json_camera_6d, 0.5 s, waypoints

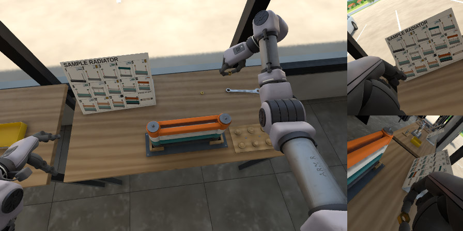R 241 -184 740, 0 43 90, -99 11 -5, 5, tips 15 31 108, 22 58 109, 5 45 64, -12 42 57, -28 40 52. L -382 124 538, 19 37 91, 30 86 -42, 96, tips 15 12 123, 26 -105 124, 5 -106 125, -16 -106 122, -40 -102 103. Base. Head -17 64. Camera 874, 0 -44 -90
{"right": {"position": [0.241, -0.184, 0.740], "rotation": [0.123, 0.895, -0.429, -0.992, 0.113, -0.049], "gripper": 0.005, "thumb": [0.015, 0.031, 0.108], "index": [0.022, 0.058, 0.109], "middle": [0.005, 0.045, 0.064], "ring": [-0.012, 0.042, 0.057], "little": [-0.028, 0.040, 0.052]}, "left": {"position": [-0.382, 0.124, 0.538], "rotation": [0.936, -0.348, -0.050, 0.297, 0.860, -0.415], "gripper": 0.096, "thumb": [0.015, 0.012, 0.123], "index": [0.026, -0.105, 0.124], "middle": [0.005, -0.106, 0.125], "ring": [-0.016, -0.106, 0.122], "little": [-0.040, -0.102, 0.103]}, "base": [0.000, 0.000, 0.000], "head": [-0.300, 1.120]}

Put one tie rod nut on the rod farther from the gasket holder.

{"right": {"position": [0.239, -0.183, 0.741], "rotation": [0.123, 0.895, -0.429, -0.992, 0.112, -0.050], "gripper": 0.000, "thumb": [0.015, 0.034, 0.107], "index": [0.021, 0.053, 0.107], "middle": [0.005, 0.045, 0.064], "ring": [-0.011, 0.041, 0.058], "little": [-0.027, 0.039, 0.053]}, "left": {"position": [-0.384, 0.124, 0.537], "rotation": [0.936, -0.347, -0.049, 0.297, 0.860, -0.415], "gripper": 0.096, "thumb": [0.015, 0.012, 0.123], "index": [0.026, -0.105, 0.124], "middle": [0.005, -0.106, 0.125], "ring": [-0.016, -0.106, 0.122], "little": [-0.040, -0.102, 0.103]}, "base": [-0.034, 0.131, 0.001], "head": [-0.298, 1.120]}
